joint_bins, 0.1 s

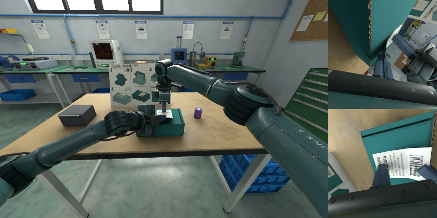R joints 98 3 -83 49 86 -95 136, 605 -27 938, 14 0 -99, -99 1 -14, 0. L joints 63 34 -62 118 -142 51 -33, 517 -18 947, 65 -66 -38, 50 -1 87, 0. Torso joints 267. Base. Head -3 30. Camera 119 -4 1220, 87 -4 -50, -4 -100 0

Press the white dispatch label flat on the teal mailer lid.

128 128 128 127 128 128 127 0 129 128 128 128 129 128 128 0 128 128 128 128 128 128
